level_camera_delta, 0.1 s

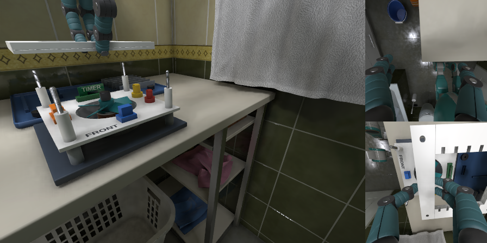R -129 2 274, -5 100 6, -70 -8 71, 27, tips 0 -22 144, 12 22 146, -12 22 147. L -394 -7 -41, 0 100 0, 76 0 65, 126, tips 0 75 145, 12 -74 147, -12 -74 147. Base. Head -40 26. Camera 896, 0 44 90, 100 0 0

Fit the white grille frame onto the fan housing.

R520499482497500497485t500526488i500478491m500477491 L500500500 B500500500
